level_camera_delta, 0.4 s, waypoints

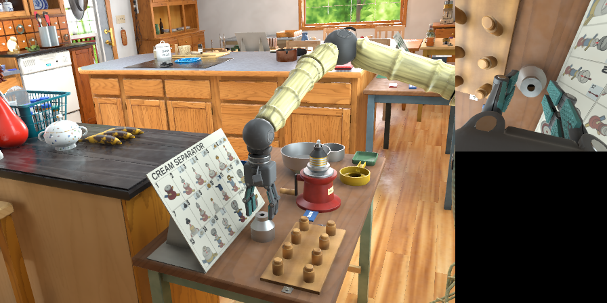R 60 577 1091, 0 100 0, -90 0 44, 56. Base. Camera 668, -2 34 94, 100 7 0

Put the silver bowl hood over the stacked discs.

R500510500501500500500 B500500500
